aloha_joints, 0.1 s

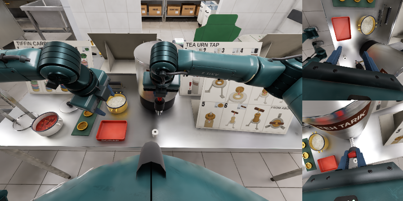R joints 83 22 -83 110 -118 96 89, 456 -34 214, 39 -3 -92, -6 -100 0, 22. L joints 98 52 -94 133 76 -81 -26, 391 153 233, 34 -8 -94, 89 -30 34, 64. Torso joints 415. Base. Head 0 48. Camera 108 0 561, 67 0 -74, 0 -100 0
[1.711, 0.913, -1.649, 2.328, 1.325, -1.407, -0.447, 0.59, 1.445, 0.381, -1.453, 1.922, -2.059, 1.680, 1.549, 0.20, 0.415, 0.000, 0.000, 0.000, 0.000, 0.838]

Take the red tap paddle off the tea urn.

[1.711, 0.913, -1.649, 2.328, 1.325, -1.407, -0.447, 0.59, 1.448, 0.381, -1.450, 1.923, -2.055, 1.683, 1.548, 0.09, 0.415, 0.000, 0.000, 0.000, 0.001, 0.837]
